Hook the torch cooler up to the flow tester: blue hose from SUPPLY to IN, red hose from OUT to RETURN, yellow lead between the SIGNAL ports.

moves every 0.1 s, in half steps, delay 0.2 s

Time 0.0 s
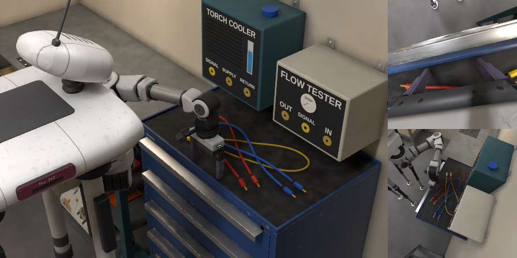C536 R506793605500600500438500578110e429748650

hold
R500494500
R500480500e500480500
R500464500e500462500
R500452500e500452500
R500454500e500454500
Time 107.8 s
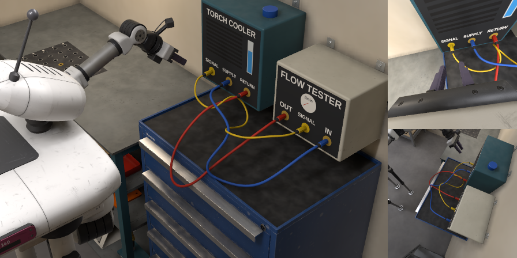C536 R485738676557568547564500423032e395728585

hold
hold
hold
hold
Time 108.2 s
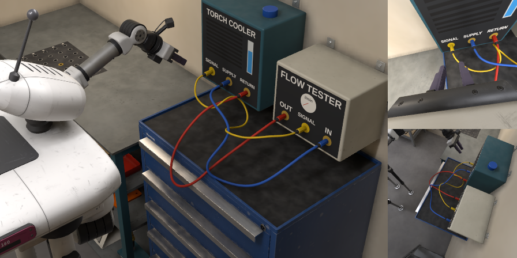C536 R485738676557568547564500423032e395728585

done
